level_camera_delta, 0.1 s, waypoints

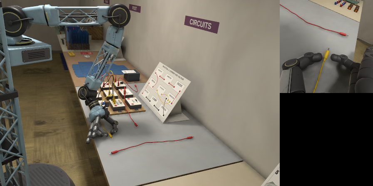R -104 702 1048, 55 57 -61, -67 -14 -73, 23, tips 0 -24 157, 30 122 159, 0 23 160, -30 123 158. Base. Camera 712, 3 39 92, 100 -8 0

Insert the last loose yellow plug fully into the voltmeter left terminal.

R499506499497501502492t500504501i500503498m500495500r500501499 B500500501
